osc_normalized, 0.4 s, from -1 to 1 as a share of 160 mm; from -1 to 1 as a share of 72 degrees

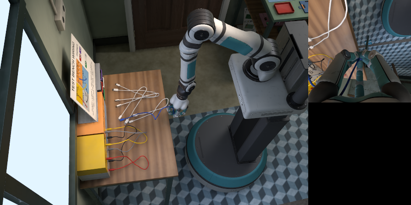R 436 2 848, 22 15 -96, -43 90 4, 8, tips 0 -10 146, 10 -3 146, 9 11 146, -7 9 145, -14 -6 146. Base. Camera 628 781 2360, -5 -49 -87, -99 11 0

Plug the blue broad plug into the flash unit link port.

[0.213, -0.022, 0.285, 0.005, 0.030, -0.464, 1.00, 0.000, 0.000, 0.000, 0.000, 0.000, 0.000, 0.000, 0.000, 0.000, 0.000, 0.000, 0.000, 0.000, 0.000, 0.000, 0.000, 0.000, 0.000]
